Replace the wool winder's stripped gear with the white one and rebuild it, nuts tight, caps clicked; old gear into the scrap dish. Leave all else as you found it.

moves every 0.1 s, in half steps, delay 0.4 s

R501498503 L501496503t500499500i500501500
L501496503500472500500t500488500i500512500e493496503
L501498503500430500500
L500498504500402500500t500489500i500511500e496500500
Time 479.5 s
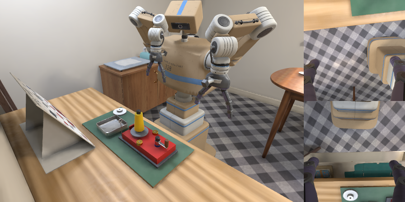C527 R504590501500600500566500425126t500426646i500574647e478513551 L558588404500600500434500575126t500575646i500426647e602513439

L500498504498394499500t500493500i500511500
L501496503498396499500t500494500i500511500e495498501
L501496503500394500500t500495500i500511500
L500496504500396500500t500495500i500511500e496500500
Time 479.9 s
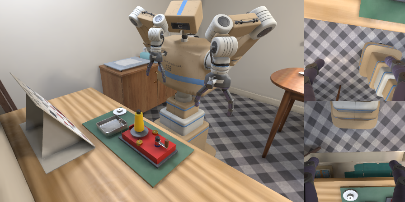C527 R504590501500600500566500425126t500426646i500574647e478513551 L558588404500600500408500539108t500562646i500438647e601513439

L501498503498396499500t500493500i500511500
L501496503498424499500t500492500i500511500
L501496503500462500500t500492500i500512500
Lt500492500i500512500
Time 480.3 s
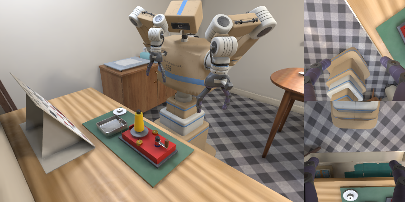C527 R504590501500600500566500425126t500426646i500574647e478513551 L558588404500600500408500461087t500555646i500451647e601513440

Lt500492500i500512500
Lt500492500i500512500
Lt500489500i500506500
L500496504t500488500i500506500
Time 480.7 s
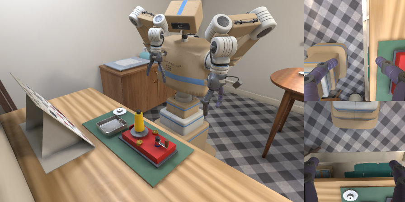C527 R504590501500600500566500425126t500426646i500574647e478513551 L558588404500600500427500431064t500545647i500465647e601513439

L500494507t500487500
Lt500496499i500508498
Lt500484494i500526490
Lt500494498i500507498
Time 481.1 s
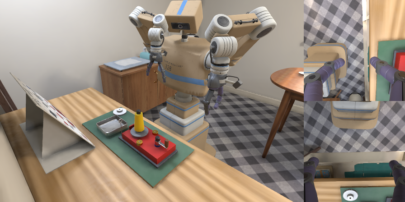C527 R504590501500600500566500425126t500426646i500574647e478513551 L558588404500600500427500432041t500533647i500475647e601513439

Lt500486496i500515494
Lt500504503i500486505
R500492504e499500495 L501490503e495490504
R500480504e495496492 L501478503e494474510
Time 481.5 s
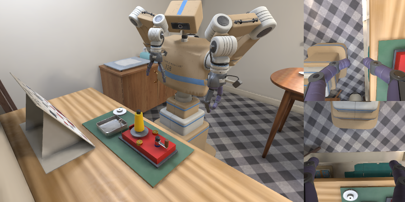C527 R504590501500600500566500425126t500426646i500574647e478513551 L558587405500600500427500432009t500518643i500492642e601513439

R501468503e495486490 L500466504t500503501e495462511
R501458503e497476489 L500458504499500502500e494454510
R502450504e501470491 L501450503e493450512
R502446504499500502500e504466493 L501444503i500499500e490450513
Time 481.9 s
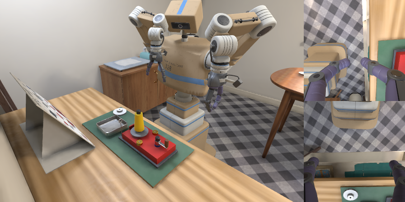C527 R504589501500600500566500425126t500426646i500574647e477512551 L558585405500600500427500432024t500521646i500481646e601510441

R501452503e503466495 L501450503e491456506
R498456503e503468495 L501456503e493460500
R501458503e503468495 L501458503e494464499
R501460503e503466495 L501456503e495464497
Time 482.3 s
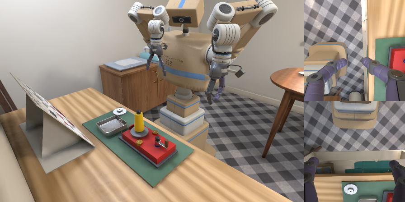C527 R504578501500600500566500425126t500426646i500574647e477505549 L558575405500600500427500432027t500522646i500479647e600499444

R500460504e502466497 L500456504e495464497
R500460504e502466497 L500460504e493464496
R501460503e504464498 L501460503e493464496
R501458503e505460499 L501456503e495462497
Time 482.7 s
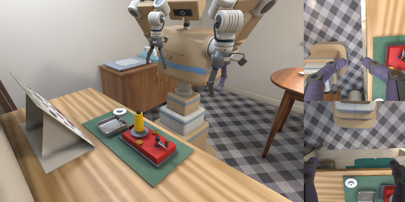C527 R504569501500600500566500425126t500426646i500574647e477498549 L558566405500600500427500432028t500522646i500478647e600491444

R501458503e504462498 L501458503e495464497
R501456503e504460498 L500456504e492462498
R500458504e503460499 L500456504e492462498
R500458504e503460499 L500456504e492462498
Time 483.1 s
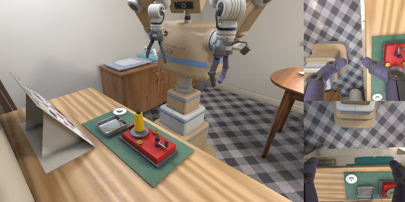C527 R504561501499600500566500425126t500426646i500574647e478489549 L558557405500600500427500432028t500522646i500478647e600482444

R500460504e504462498 L501458503e493464496
R501462503e502462497 L501460503e494464494
R501470503501500498500e499466495 L501470503e496468491
R501480503e498478496 L500480504e495478492
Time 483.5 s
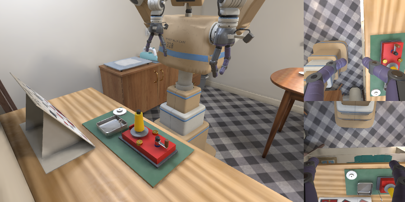C527 R504552501500600500566500425126t500426646i500574647e478481549 L558549405500600500427500432028t500522646i500478647e600474444

Re499494497
R500496504
hold
hold
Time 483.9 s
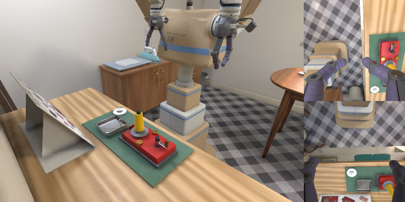C527 R504546501500600500566500425126t500426646i500574647e478474549 L558542405500600500427500432028t500522646i500478647e600467443

hold
B501500500
B505498501
B512496501
B521494502
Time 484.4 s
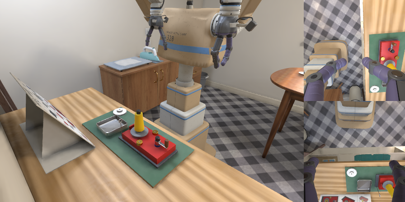C527 R504546501500600500566500425126t500426646i500574647e478474549 L558542405500600500427500432028t500522646i500478647e600467443

B527493503
L499498502 B533491504
B537489504
B541488504
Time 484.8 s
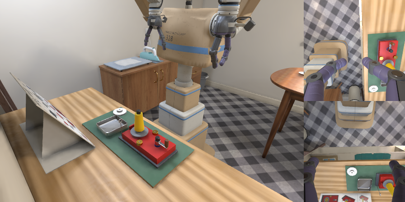C527 R499545499500600500566500425126t500426646i500574647e473474546 L554542403499600500427499431028t500522646i500478647e595467441

B542489504
B541489504
B540489504
B535490504
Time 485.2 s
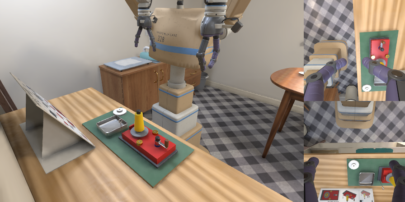C527 R485546491500600500567500426126t500426646i500574647e458474538 L540542395500600500428500431028t500522646i500478647e582467434

B531491504
B524493502
B517495501
B509498501
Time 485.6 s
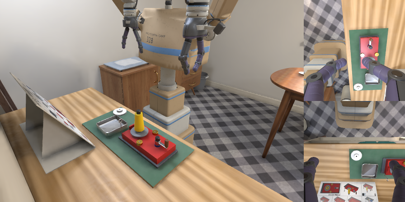C527 R470546482500600500568500427126t500426646i500574647e443473529 L527542387500600500429500430028t500522646i500478647e568466427

hold
hold
R500498504
hold
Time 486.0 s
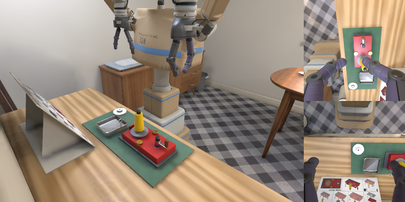C527 R463545478500600500568500427126t500426646i500574647e436473525 L520542384500600500429500429028t500522646i500478647e562466424

hold
hold
hold
hold
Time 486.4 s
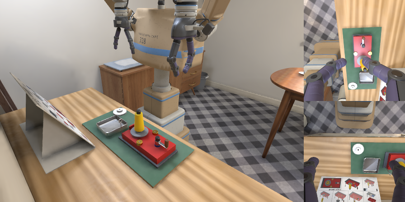C527 R463545478500600500569500427126t500426646i500574647e435473525 L520542384500600500429500429028t500522646i500478647e561466423

hold
L505496503
L517494503501496503500
L529492502502494504500
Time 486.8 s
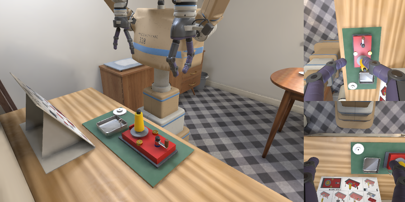C527 R463545478500600500568500427126t500426646i500574647e435474525 L520542384500600500429500429028t500522646i500478647e561466423

L540490503504494505500
L548490506505492508500e539500509
L555494510506490509500e547500512
L559498515510490511500e555506510
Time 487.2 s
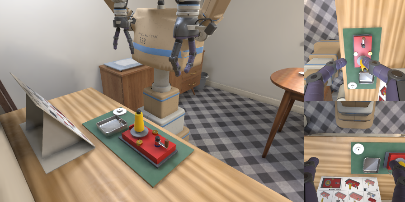C527 R463545478500600500568500427126t500426646i500574647e435474525 L524542383498600501431499428028t500522646i500478647e565467424

L560504520512490514500e562514510
L561512527516490517500e568524511
L557518537519492519500e569532509
L547526545521496522500e571538510
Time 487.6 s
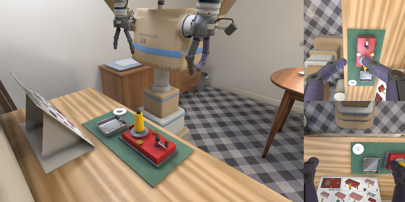C527 R463545478500600500568500427126t500426646i500574647e435473525 L535541385491599506436498423028t500522646i500478647e577467426

L535534554524500526500e570548508
L521540562526504530500e568562504
L504542570530508532500e559570499
L485540578531516538500
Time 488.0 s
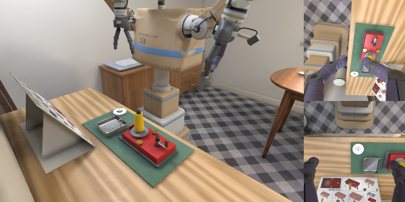C527 R463545478500600500569500427126t500426646i500574647e435474525 L547546392475595518441500419028t500522646i500478647e594474429

L442522584532532559500
L407498577531542580500
L419512544526524558500e500602458
L444542515520502517500e483588459
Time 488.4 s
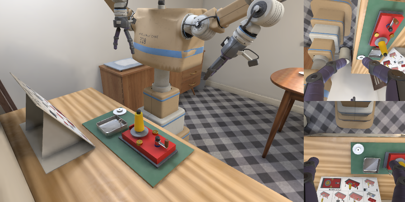C527 R463545478500600500568500427126t500426646i500574647e435474525 L548555407454579540436501424028t500522646i500478647e608490430

L448556508515494495500e473574463
L442556511510498487500e459564456
R500498504 L440550515506502483500e448550454
L440544515501506479500e441532455
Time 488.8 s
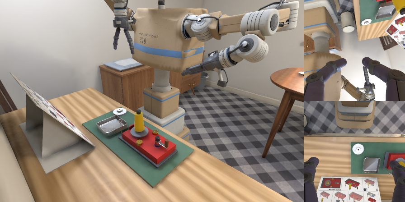C527 R463545478500600500568500427126t500426646i500574647e435474525 L531559417438548562425488435028t500522646i500478647e609511422

L443538512494508475500e432516454
L449530507486510473500e427500455
L458528503480508471500e430486462
L466522494475508471500e430474469
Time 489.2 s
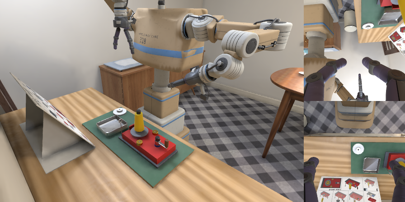C527 R463545478500600500568500427126t500426646i500574647e435474525 L518571420445551566424501436028t500522646i500478647e599523412

L475514483472506469500e432458473
L484506472467504470500e435452484
L492498463466502472500e443442489
L499492455463500473500e447440496
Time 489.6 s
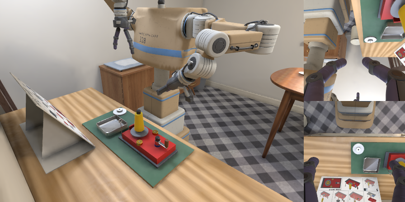C527 R463545478500600500568500427126t500426646i500574647e435473525 L509578419462569561420510440028t500522646i500478647e583520404

L505484449462496474500e457440502
L509478447462496477500e461442507
L513474447465494481500e468444511
L514470450468494483500e474452512
